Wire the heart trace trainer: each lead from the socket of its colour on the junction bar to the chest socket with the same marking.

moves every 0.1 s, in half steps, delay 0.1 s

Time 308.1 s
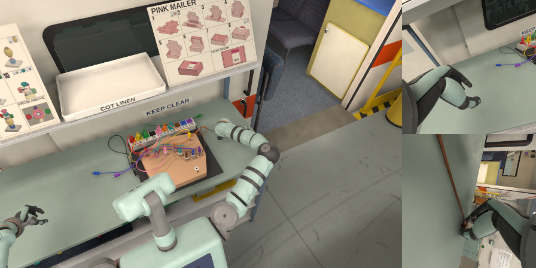C550 R567774462561570462553500585007t512525605i513554606m506536562e570720401 L360726343534591526561500420016t513481604i513441605m505464562e357732254

Rt501506500i501493500
Rt500506500i501493500
Rt501506498i501492498
Rt502515494i503484493m500500498
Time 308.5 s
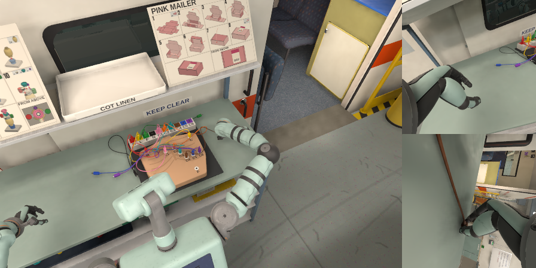C550 R567774462561570462553500585002t512529606i513551607m506536562e570720401 L360726343534591526561500420016t513481604i513441605m505464562e357732254

Rt503522490i505477489m500500497
Rt503523489i505476488
Rt503524490i505476489m500500497
Rm500500497
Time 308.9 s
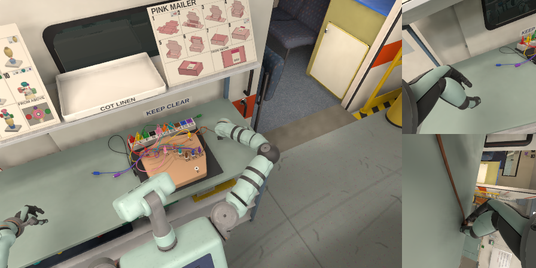C550 R567774462561570462553500585000t513530604i513550606m506536559e570720401 L360726343534591526561500420016t513481604i513441605m505464562e357732254

hold
Rm500500497
hold
R499494497
R499472497501498503500m500500498
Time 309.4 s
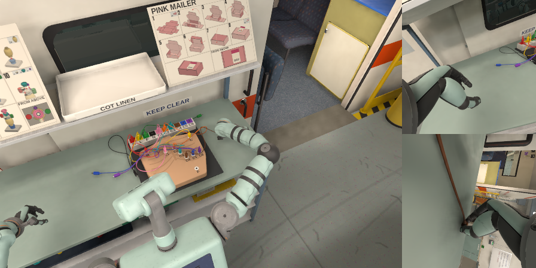C550 R567774462561570462553500585000t513531605i513550606m506536555e570720401 L360726343534591526561500420016t513481604i513441605m505464562e357733254

R499442497503498507500t502520492i504479491
R497408498506498516500t501513495i502485494m500501498
R491386499510498528500t502516494i503483493
R477390502514494541500t502518493i504481492
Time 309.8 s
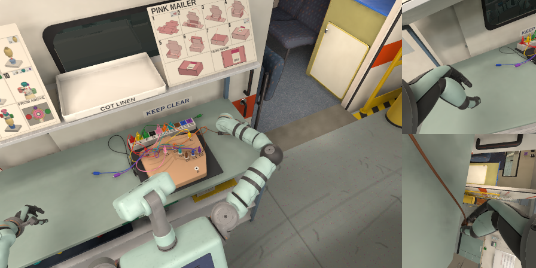C550 R566762462557574465551501586000t512530605i513550606m506537554e573718397 L360726343534591526561500420016t513481604i513441605m505464562e357733254

R465406505516490547500t502521492i504479491
R451430508517488550500t503523490i505477489
R437452511520486549500t503524490i505476489
R423468513521482548500
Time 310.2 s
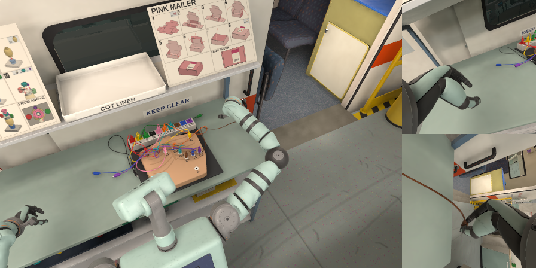C550 R556742465525595479542508590001t512530605i513549606m506537553e577716392 L360726343534591526561500420016t513481604i513441605m505464562e357732254

R410478516521480548500
R396488519519478547500
R386494522520478545500
R383498523519478539500
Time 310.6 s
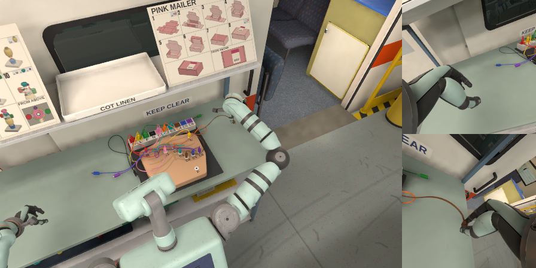C550 R537739469497600494527507596001t512530605i513550606m506537553e577716392 L360726343534591526561500420016t513481604i513441605m505464562e357732254

R382500524519478537500e478490519
R382502524515478534500e470486523
R381500523514478533500
R381504526511478534500
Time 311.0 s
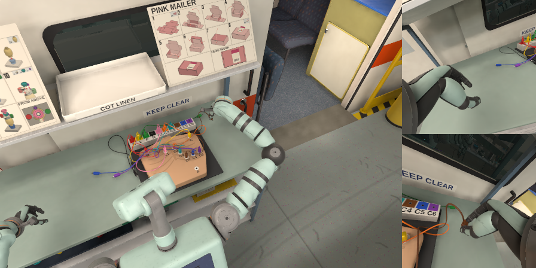C550 R511738474470595504510499599001t512530605i513550606m506537553e572714396 L360726343534591526561500420016t513481604i513441605m505464562e357732254

R380508528508476534500
R383516527503476536500
R391526526499476538500
R422548520495480535500
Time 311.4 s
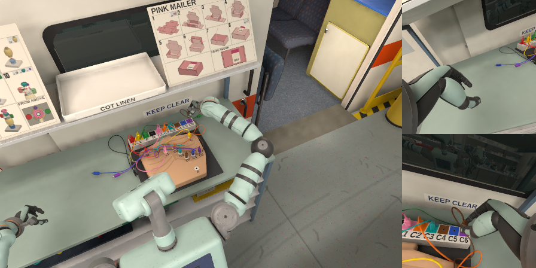C550 R484740480447585501494495600001t512530605i513550606m506537553e562714404 L360726343534591526561500420016t513481604i513441605m505464562e357732254

R456566511494488527500
R482554505496494517500e489528517
R494534498t503520492i504479491e492512509
Rt502514495i503485494m500501499
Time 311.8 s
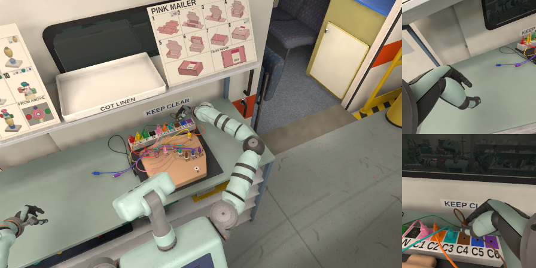C550 R471751484431572491484497599001t512530605i513550606m506537553e557720410 L360726343534591526561500420016t513481604i513441605m505464562e357732254

Rt501511497i502488496
R501500498
hold
Rt502512496
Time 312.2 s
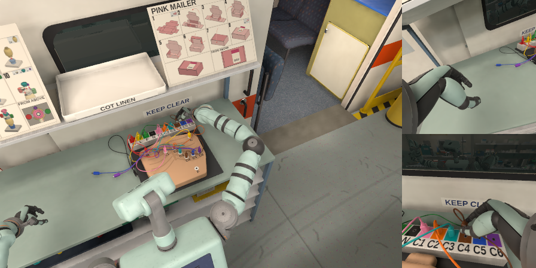C550 R471752483431572491484496599002t512529605i513550606m506538552e557720410 L360726343534591526561500420016t513481604i513441605m505464562e357733254

hold
hold
R501502498496500502500
R503508499493500503500
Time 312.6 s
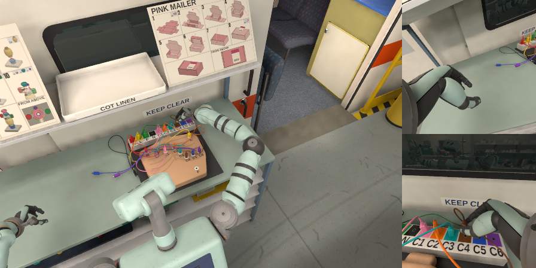C550 R471753483431572491484496599002t513530605i513550606m506538552e557720410 L360726343534591526561500420016t513481604i513441605m505464562e357733254

R503508499
R501506498499500502500
R501506498
R501506498
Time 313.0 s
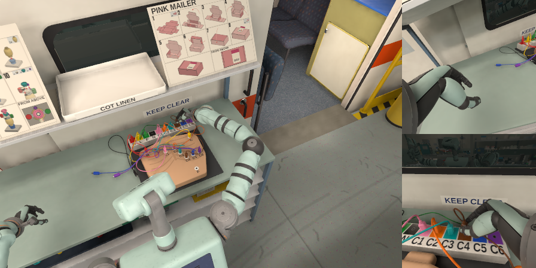C550 R471755484430571489484499599002t513530605i513550606m506538552e557722411 L360726343534591526561500420016t513481604i513441605m505464562e357733254

R501506498
R502506497
Rt501513495i502486495
R501504498t501516494i503484494
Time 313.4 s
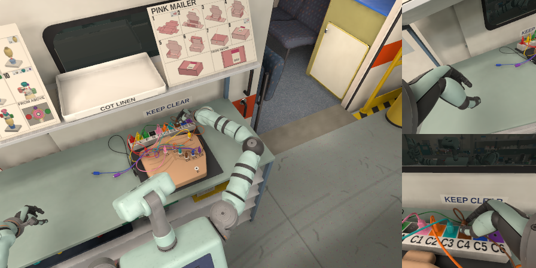C550 R471756484430570489484499599002t513530605i513550606m506538552e557722411 L360726343534591526561500420016t513481604i513441605m505464562e357732254

Rt501518493i503481492
Rt502520492i504479491
Rt503526488i505474487m500499501
Rt505537479i508464477
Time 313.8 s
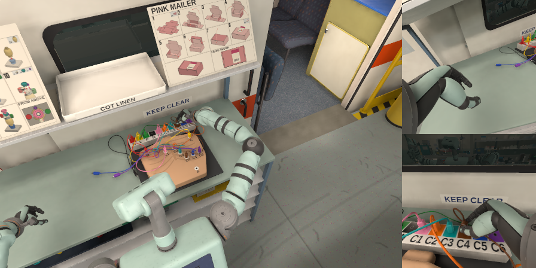C550 R471757484430570489484499599001t513530605i513550606m506538552e557722411 L360726343534591526561500420016t513481604i513441605m505464562e357732254

Rt505539475i509462473
R501502498
Rt506539475i509461473
R501504498i509461473
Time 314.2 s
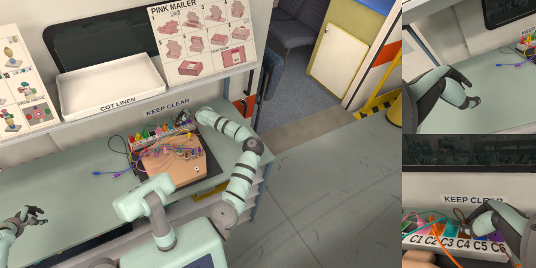C550 R471757484430570489484499599000t513531604i513550606m506537553e557722411 L360726343534591526561500420016t513481604i513441605m505464562e357732254

R501506498
R501510498
R501512496
R501512496
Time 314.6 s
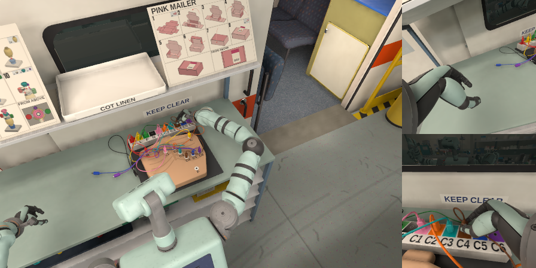C550 R471757484430570489484499599000t514532604i513550606m506537553e557723411 L360726343534591526561500420016t513481604i513441605m505464562e357732254

R501514498
R501514498
hold
hold
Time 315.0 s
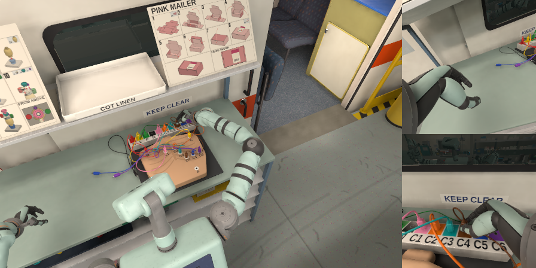C550 R471758483429570490484498599000t514532604i514550606m506537553e557723411 L360726343534591526561500420016t513481604i513441605m505464562e357732254

Rt506543468i510456465
R503514499t507544467i511456464
Ri511455463
R501514498i511453462
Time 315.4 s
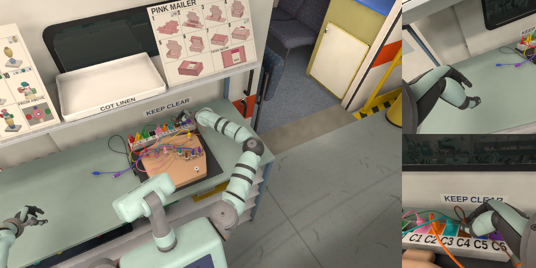C550 R471758484429570490484499599000t516535603i513553606m506537553e557723411 L360726343534591526561500420016t513481604i513441605m505464562e357732254

R501516498t504538469
Rt503536470
R500512500
Rt500531474i513447461
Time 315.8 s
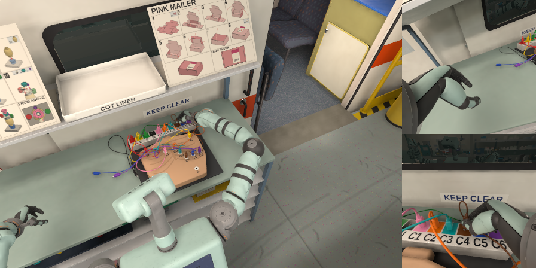C550 R472759483430570490484498599000t523546598i512559606m506537553e557724411 L360726343534591526561500420016t513481604i513441605m505464562e357732254

R501504496t496526478
hold
hold
hold
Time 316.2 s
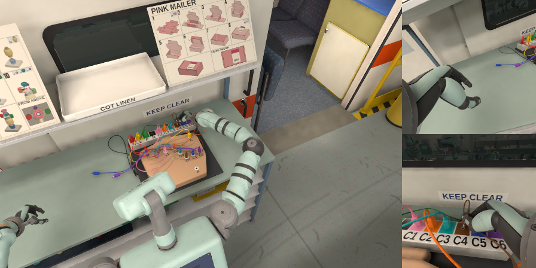C550 R472761484430570489484499599000t528550596i512558606m506537553e557724411 L360726344534591525561500420016t513481604i513441605m505464562e357733254

R496498481
R497498472
R498496477t491522481i512451464
Rt488507496i504482487m500501499
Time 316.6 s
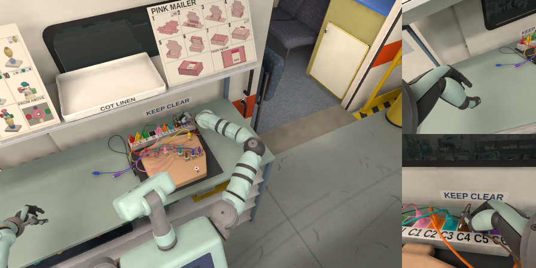C550 R472761482430570489484499599000t531558590i517532596m506537553e558723410 L360726343534591526561500420016t513481604i513441605m505464562e357733254

Rt489499504i499499503
Rt484471519i494526517m499499509
Rt484475517i496519512
Ri497513508
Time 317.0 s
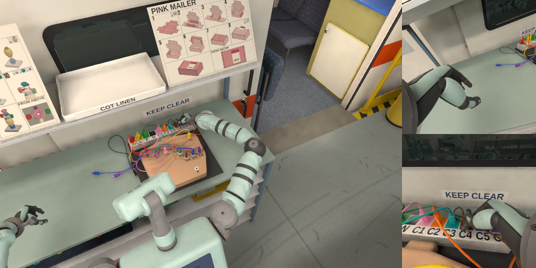C550 R471761481430571489484499599000t528560591i517529597m506538554e559723410 L360726343534591526561500420016t513481604i513441605m505464562e357733254

Rt489487505i500501500
Rt492510493i504480488m500500499
Rt496527478i509466471m500500497
Rt497530474i509466468
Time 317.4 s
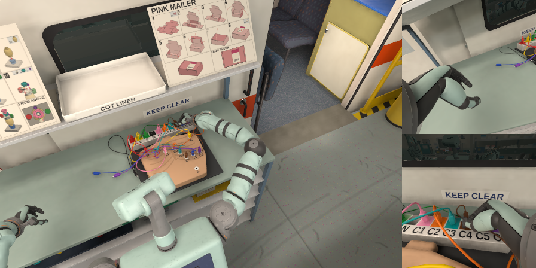C550 R472761481430571489484499599000t524547599i515536602m505537562e559723410 L360726343534591526561500420016t513481604i513441605m505464562e357733254

R501494498t496527477i508471471m500500497
R501488498t494521482i507474475m500500497
R501482496t493518485i506478478
R501472496t492515488i505480481m500500497
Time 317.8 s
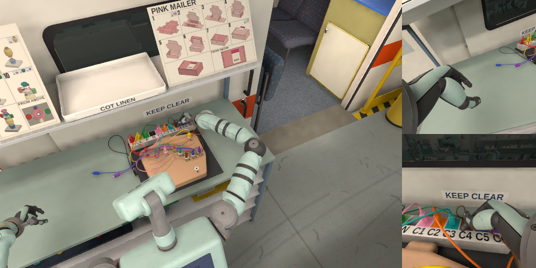C550 R472760481430570489484499599000t528557592i517526597m505537558e559723410 L360726343534591526561500420016t513481604i513441605m505464562e357733254

R501464498t491510493i504483486
R501458498t489504498i502489492m500500498
R501456498t488498501i501494497m501500498
R501458498t487492504i500500501m501500498
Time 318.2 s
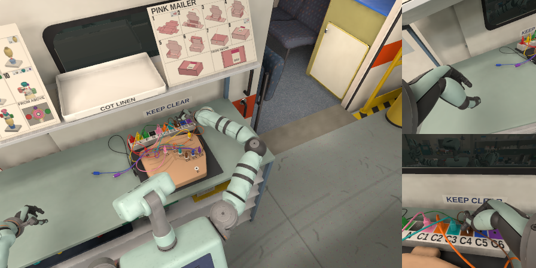C550 R472753481430571489484499599000t529556592i517529599m505537555e559721409 L360726343534591526561500420016t513481604i513441605m505464562e357733254

R501468498t487486506i499506503m500500498
R499482497t486472509i497513505m500500504
Rt487475509m499500509
Rt489475509m500500509
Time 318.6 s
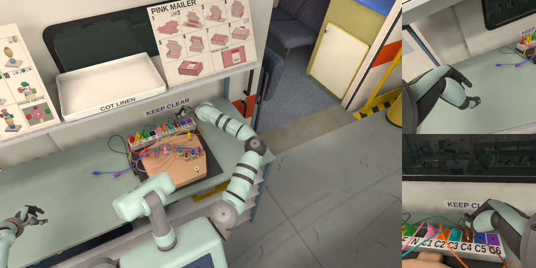C550 R472747481430571489484499599000t526550594i515535602m505537553e558719409 L360726343534591526561500420016t513481604i513441605m505464562e357733254

Rt492481505i498506502
Rt497486502i499501500
Rt498490501i499499500
Rt499497500i501492497
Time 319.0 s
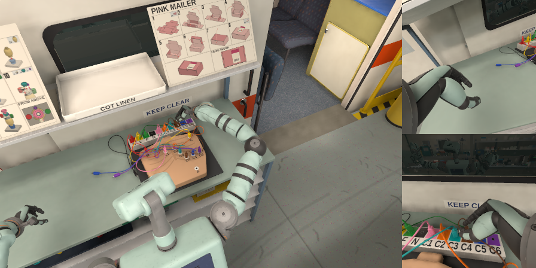C550 R471747481430571489484499599005t515523603i514545606m505536562e558719409 L360726343534591526561500420016t513481604i513441605m505464562e357733254

Rt501520493i505474485m500500498
Rt504538482i509462469m500500497
Rt505539477i509466466
Rt505532483i506475477m500500497
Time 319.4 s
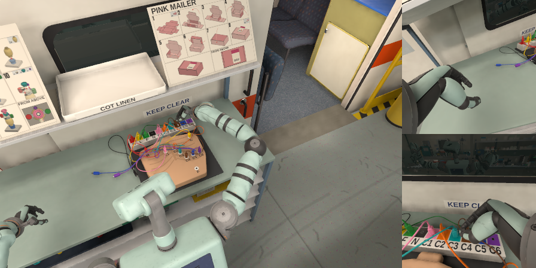C550 R471747481430571489484499599000t513525601i516531600m505537561e558719409 L360726343534591526561500420016t513481604i513441605m505464562e357733254

Rt507523489i504484487m500500497
Rt503497503i499505505
Rt502489506i498511508m500500497
Rt502485507i498515510
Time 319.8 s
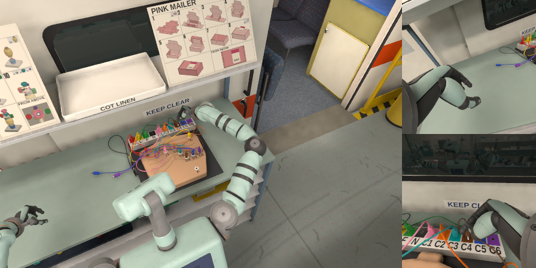C550 R471747481430571489484499599000t510544594i519519592m505537557e558719409 L360726343534591526561500420016t513481604i513441605m505464562e357733254

Rt501480506i497519511m500500497
Rt502481506i498519511
Rt502483505m500501498
Rm500501501
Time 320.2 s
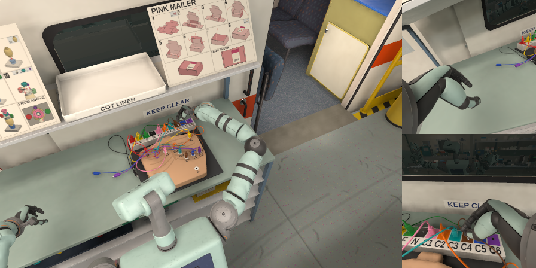C550 R471747481430571489484499599000t508533599i516529599m506537554e558719409 L360726343534591526561500420016t513481604i513441605m505464562e357733254

Rt503501500i501498499m500500502
Rt504524490i505476484m500500503
Rt506539478i508464467m500500501
Rt506537476i509469467m500500499
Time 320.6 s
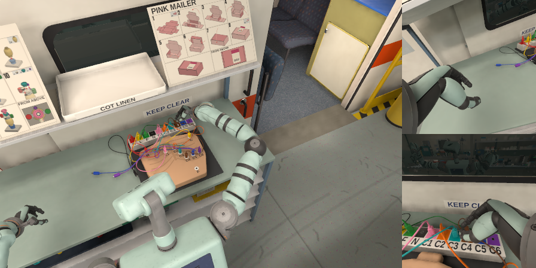C550 R471747481430571489484499599000t512526602i516534602m505537556e558719409 L360726343534591526561500420016t513481604i513441605m505464562e357733254

Rt507528484i507478479m500500498
Rt503501501i501503504m500500498
Rt501489508i499510510m500500498
Rt501484509i498513511m500500498
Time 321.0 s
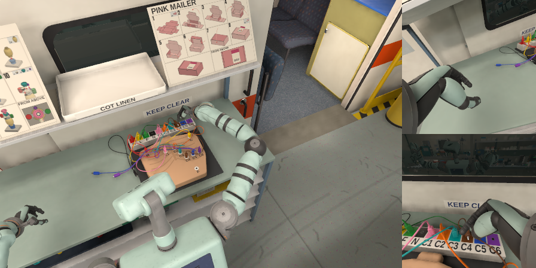C550 R471747481430571489484499599000t511549591i520516589m505538555e558719409 L360726343534591526561500420016t513481604i513441605m505464562e357733254

Rt500480508i498517512m500500498
Rt500478507i498520512m500500498
Rt501481505i499519510m500501498
Rm500500501
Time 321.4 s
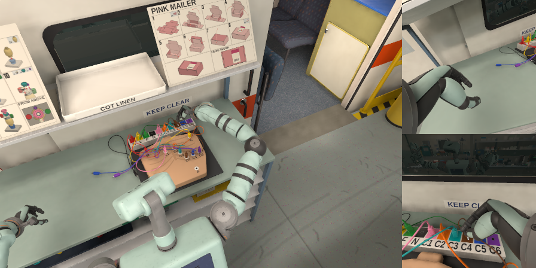C550 R471747481430571489484499599000t509535598i516526597m505538552e558719409 L360726343534591526561500420016t513481604i513441605m505464562e357733254

Rm500499503
Rt502512496i503487493m500499505
Rt504532485i506469476m500499503
Rt507541475i510463464m500500501
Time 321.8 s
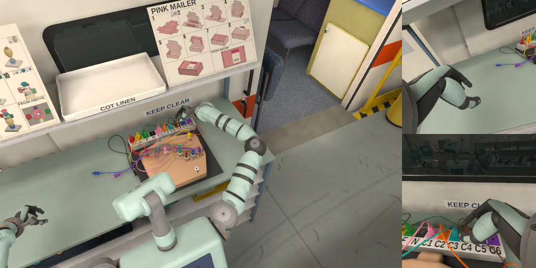C550 R471747481430571489484499599003t511522602i516539604m505537554e558719409 L360726343534591526561500420016t513481604i513441605m505464562e357733254

Rt507532481i509474475m500500498
Rt504509496i502498499
Rt501491508i500509510m500500498
Rt500485510i498513512m500500498
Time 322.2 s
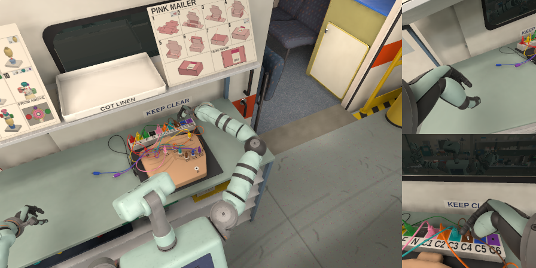C550 R471747481430571489484499599000t511550589i520515586m505538555e558719409 L360726343534591526561500420016t513481604i513441605m505464562e357733254

Rt500482509i499516512m500500498
Rt500479507i499519512m500500498
Rt501480505i500519510m500501498
Rm500500501
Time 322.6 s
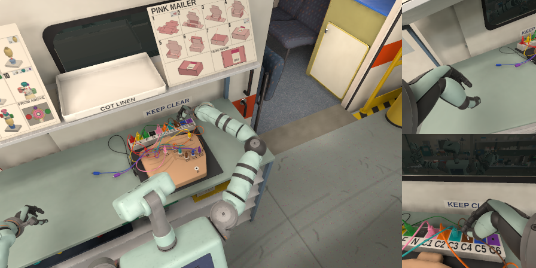C550 R471747481430571489484499599000t509537598i515526597m505537552e558719409 L360726343534591526561500420016t513481604i513441605m505464562e357733254

Rt502488503m500500503
Rt502506499i501493497m500499504
Rt504528489i505473482m500499503
Rt507542475i506463466m500500501
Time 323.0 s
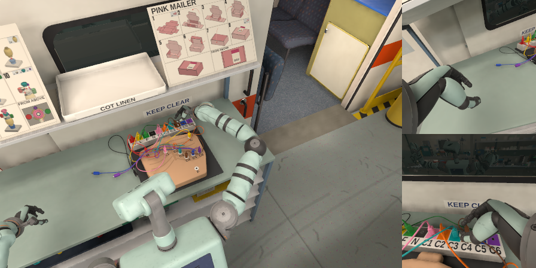C550 R471747481430571489484499599000t511524602i520537603m505537555e558719409 L360726343534591526561500420016t513481604i513441605m505464562e357733254

Rt506535477i506473475m500500499
Rt506517490i508486487m500500498
Rt502495505i502503504m500500498
Rt500487509i500508508m500500498
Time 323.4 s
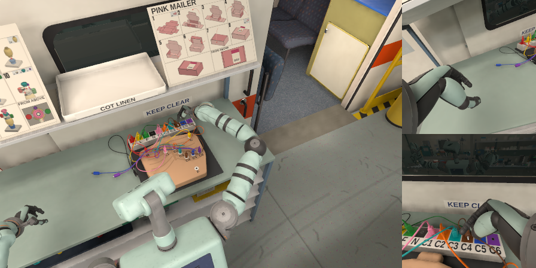C550 R471747481430571489484499599000t511551589i520516588m505538554e558719409 L360726343534591526561500420016t513481604i513441605m505464562e357733254

Rt500483509i499511509
Rt500481508i500517511m500500498
Rt500478507i499521512m500501498
Rt498483504i500518509
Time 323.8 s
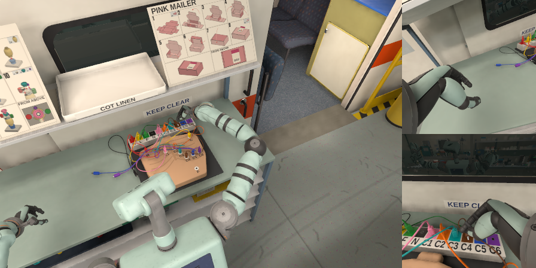C550 R471747481430571489484499599000t509537598i518524596m505538552e558719409 L360726343534591526561500420016t513481604i513441605m505464562e357733254

R500494500496506495500i501517508m500500501
R495492504492512490500t502492502i499515504m500499505
R489488509490522483500t503496502i498518502m500499507
R483486515490532479500i498516501m500499509
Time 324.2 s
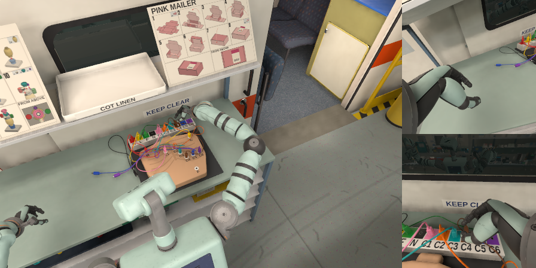C550 R471746482433574490490504599009t509520603i517546606m505538554e554716410 L360726343534591526561500420016t513481604i513441605m505464562e357733254

R482486517495540479500m500499507e439458507
R480488515501542481500t501501500i498505499
R488496511507540483500t501501500i498501499
R494510506509534487500
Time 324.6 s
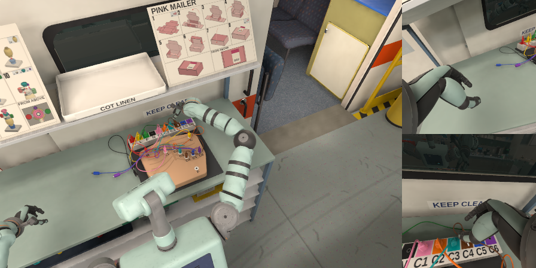C550 R467745486442582503516508598017t511519604i515559606m505537562e545709411 L360726343534591526561500420016t513481604i513441605m505464562e357732254

R499516502507522493500
R503516499507512497500t502501501i499499500
R502510497504506498500
R502502497t501501500
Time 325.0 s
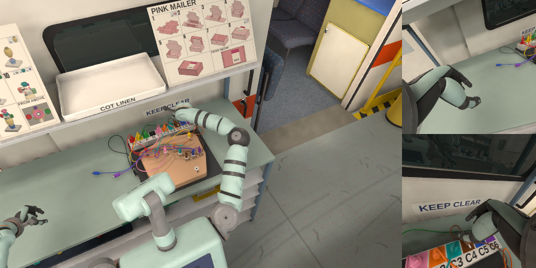C550 R467748487450585518534501594016t512519604i513559605m505536562e540707411 L360727343534591526561500420016t513481604i513441605m505464562e357733254

Rt500501500
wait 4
R503498499
hold
hold
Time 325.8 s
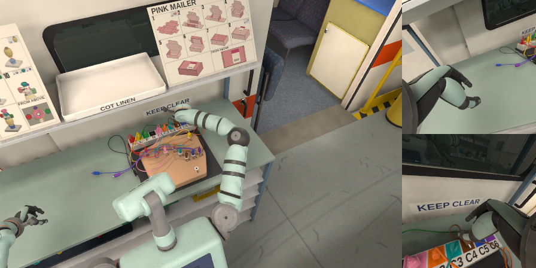C550 R467749487450585518535500594014t513521605i513558605m505536562e540707411 L360726343534591526561500420016t513481604i513441605m505464562e357733254

R512532493500504500500
R517562490500508500500
R513556492
R508532496
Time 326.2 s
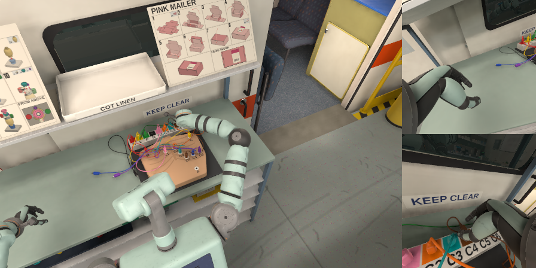C550 R469759486451585520538500592014t513521605i513558605m505536562e542710412 L360726343534591526561500420016t513481604i513441605m505464562e357733254

R505512496
R502500497
hold
hold
Rt500503500i500497500
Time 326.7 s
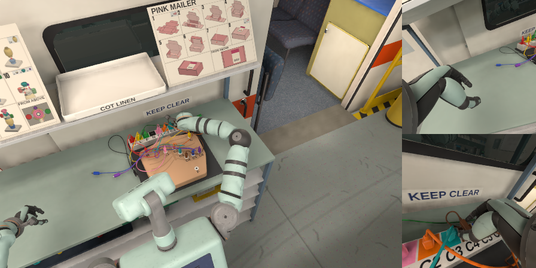C550 R469761486451585520538500592014t513521605i513558606m505536562e542710412 L360726343534591526561500420016t513481604i513441605m505464562e357733254

Rt500505500i500495500
Rt500505500i500494500
Rt500505500i500494500
Rt500505500i500494500
Rt500505500i501494500
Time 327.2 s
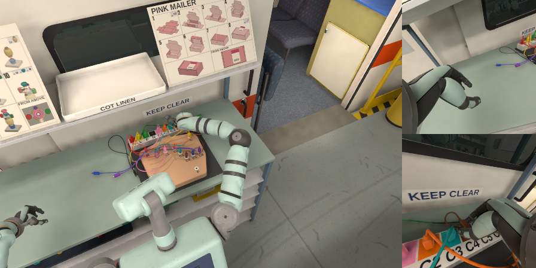C550 R469761486451585520538500592006t513526605i513552606m505536562e542710412 L360726343534591526561500420016t513481604i513441605m505464562e357733254

Rt500501499i500497499
Rt501509497i502490496m500500499
Rt502517493i503482492m500500497
Rt503523491i504479490
